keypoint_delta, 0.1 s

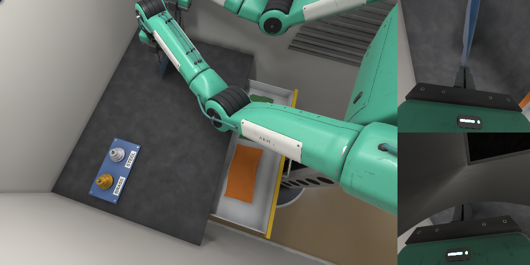R -92 638 708, -7 100 2, 95 8 -31, 2. L -151 638 513, -6 100 2, 95 7 -32, 3. Base. Camera 1606, 0 96 30, 100 0 0

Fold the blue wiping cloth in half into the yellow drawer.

R501499500495500501503501498 L501499499502500500494500503 B448500500
